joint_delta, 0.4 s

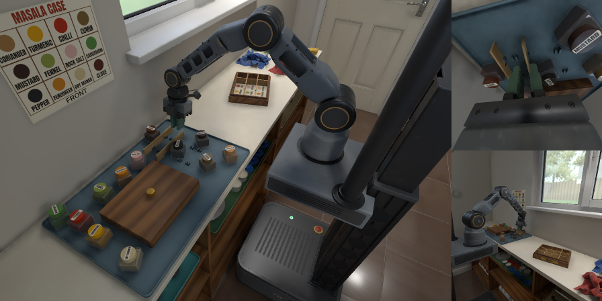R joints -10 44 87 13 48 91, 575 122 86, 0 17 -98, -100 0 0, 14. Torso joints 541. Base. Camera 46 734 703, 33 -64 -69, -88 -48 2

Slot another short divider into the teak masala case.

R501524501506476491500 B500500500
